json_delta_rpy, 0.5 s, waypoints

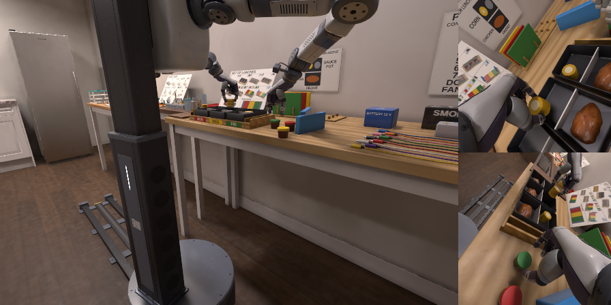R 383 -252 933, 0 0 -100, 36 93 0, 36, tips 15 12 124, 15 81 125, 6 43 74, -10 40 66, -21 39 60. L 488 52 968, 0 0 -100, -76 65 0, 22, tips 15 -20 124, 15 -70 126, 7 -44 64, -10 -43 57, -22 -41 52. Base. Camera -541 -670 1069, 77 56 -30, 58 -82 -4

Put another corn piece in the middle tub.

{"right": {"position": {"x": 0.0, "y": -0.1, "z": 0.0}, "thumb": {"thumb_x": 0.1, "thumb_y": 0.3, "thumb_z": 0.0}, "index": {"index_x": 0.0, "index_y": -0.2, "index_z": 0.0}, "middle": {"middle_x": 0.0, "middle_y": 0.0, "middle_z": -0.7}, "ring": {"ring_x": -0.1, "ring_y": -0.3, "ring_z": 0.0}, "little": {"little_x": -0.4, "little_y": 0.1, "little_z": -0.7}}, "left": {"position": {"x": 1.2, "y": -1.3, "z": -38.9}, "rotation": {"roll": 0.0, "pitch": 0.0, "yaw": 0.5}, "grip": 0.07, "thumb": {"thumb_x": 0.6, "thumb_y": -7.4, "thumb_z": -1.1}, "index": {"index_x": 0.8, "index_y": 7.9, "index_z": -1.4}, "middle": {"middle_x": 0.0, "middle_y": 0.2, "middle_z": 0.3}, "ring": {"ring_x": 0.0, "ring_y": 0.0, "ring_z": 0.2}, "little": {"little_x": 0.4, "little_y": 0.0, "little_z": 0.2}}, "base": {"forward": 0.0, "left": 0.1, "turn_left": 0.0}}
